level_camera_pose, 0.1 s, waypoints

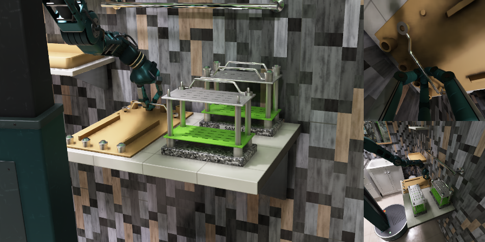R -125 481 1617, 9 98 19, -99 10 -6, 0, tips 0 -7 153, 7 4 153, -7 4 154. Base. Camera 525, -1 32 95, 100 3 0
R469620654509598519401510494000t500500500i500500500m500500500 B500500500

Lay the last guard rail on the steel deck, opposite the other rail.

R466607646509598519401510492000t500511494i488493492m514492491
